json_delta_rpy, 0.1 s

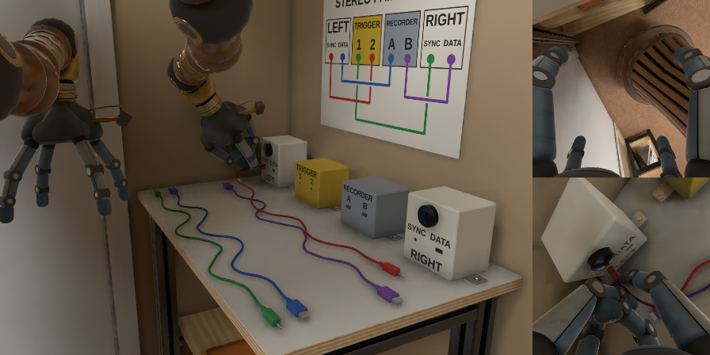R 769 262 849, 57 -10 -82, -76 31 -57, 0, tips 0 18 149, 11 -2 178, 0 -24 111, -10 -2 178. L 313 249 861, -7 -15 -99, 11 -98 14, 195, tips 0 110 179, 110 0 179, 0 -110 179, -110 0 179. Base. Camera 1 -575 1127, 68 69 -26, 71 -70 0

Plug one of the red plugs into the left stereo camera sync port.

{"right": {"position": {"x": -0.6, "y": 0.1, "z": -0.3}, "index": {"index_x": 0.1, "index_y": 2.4, "index_z": -0.9}, "ring": {"ring_x": 1.7, "ring_y": 2.5, "ring_z": -1.8}}}
